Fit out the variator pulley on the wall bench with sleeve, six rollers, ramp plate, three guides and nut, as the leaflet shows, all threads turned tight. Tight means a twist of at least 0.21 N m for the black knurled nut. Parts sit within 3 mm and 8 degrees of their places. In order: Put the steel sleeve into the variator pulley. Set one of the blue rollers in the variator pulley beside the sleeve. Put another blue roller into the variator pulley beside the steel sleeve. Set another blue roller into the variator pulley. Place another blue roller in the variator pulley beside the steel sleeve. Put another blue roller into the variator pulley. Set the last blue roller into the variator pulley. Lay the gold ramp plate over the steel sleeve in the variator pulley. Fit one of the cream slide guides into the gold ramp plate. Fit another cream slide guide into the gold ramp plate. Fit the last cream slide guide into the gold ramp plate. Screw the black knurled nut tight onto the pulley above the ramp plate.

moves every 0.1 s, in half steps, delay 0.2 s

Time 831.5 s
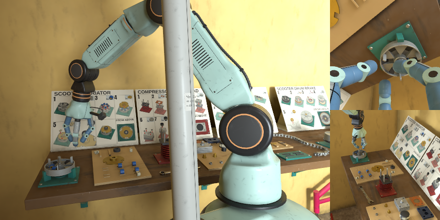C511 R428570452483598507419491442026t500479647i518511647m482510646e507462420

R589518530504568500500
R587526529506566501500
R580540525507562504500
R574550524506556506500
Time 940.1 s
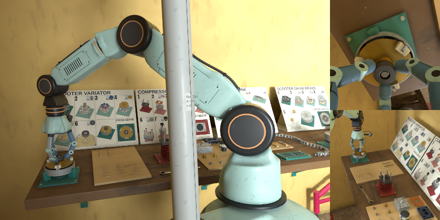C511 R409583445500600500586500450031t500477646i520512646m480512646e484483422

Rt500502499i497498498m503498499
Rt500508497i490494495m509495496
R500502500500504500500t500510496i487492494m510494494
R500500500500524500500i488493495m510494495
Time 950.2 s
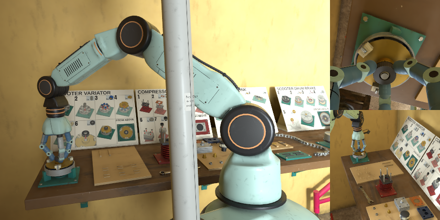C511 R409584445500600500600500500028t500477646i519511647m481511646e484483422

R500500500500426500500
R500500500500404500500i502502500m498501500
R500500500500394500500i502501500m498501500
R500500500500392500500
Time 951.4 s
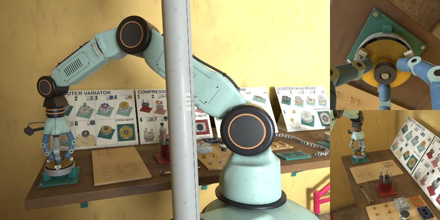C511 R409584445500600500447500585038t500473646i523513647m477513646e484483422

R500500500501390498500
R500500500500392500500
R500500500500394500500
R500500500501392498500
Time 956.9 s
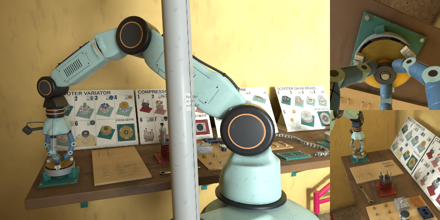C511 R409584445500600500490500600025t500480646i519509646m484512646e484483422

R500500500500522500500i473493486m518480486
R500500500500514500500
Ri472495486
hold
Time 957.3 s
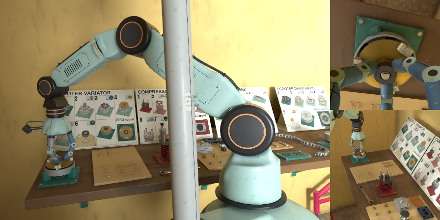C511 R409584445500600500505500600025t500480646i519508646m484512646e484483422

Rm517478486
Rt500513494i480492490m515487490
Rt500505498i492499497m505494497
Rt500499500i501501500m499500500
R498500499t500497500i502502500m497501500
Rt500496500i503502500m496501500
Ri502502500
Rt500499500
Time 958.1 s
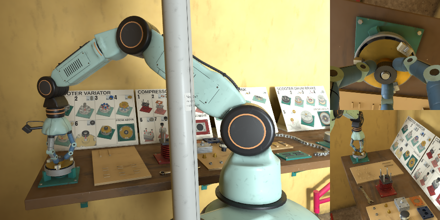C511 R409584445500600500506500600030t500477646i522509646m482515646e484483422

Rt500499500i501502500m498500500
Ri500502500m497500500
Rt500498501i500502500m497499501
Ri500502500
hold
Rm499500500
R500498500
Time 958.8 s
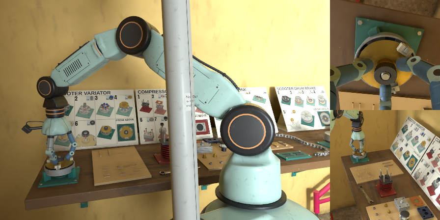C511 R409584445500600500506500600038t500473647i524513647m477514647e484483422

R500488500
R500474500t500495500i505503500m495503500
R497454498t500484500i514508500m486508500
R490436494m487507500
R476432486
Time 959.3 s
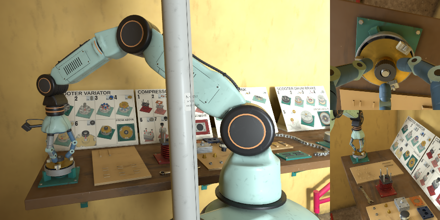C511 R409580445500600500506500600044t500470647i526515647m474515647e485481421

R463440481
R464454482i501501500
R473468487
R485482494
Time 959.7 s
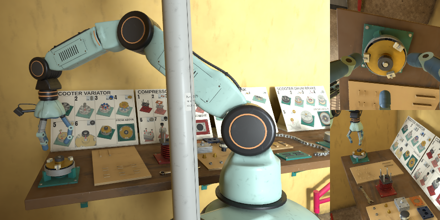C511 R403566442500600500506500600070t500457647i537521647m463521647e484482419

R494492499
R498498499
hold
hold
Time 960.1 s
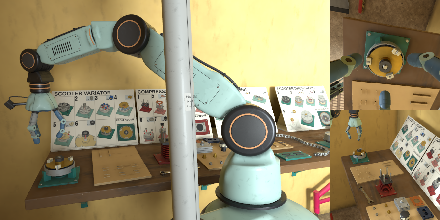C511 R400563441500600500506500600070t500457647i537521647m463521647e482483418

hold
hold
hold
hold
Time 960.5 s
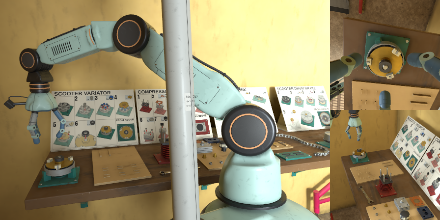C511 R400563440500600500506500600070t500457647i537521647m463521647e482483418

hold
hold
hold
hold
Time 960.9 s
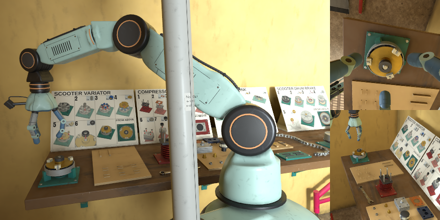C511 R400563440500600500506500600070t500457647i537521647m463521647e482483418

done
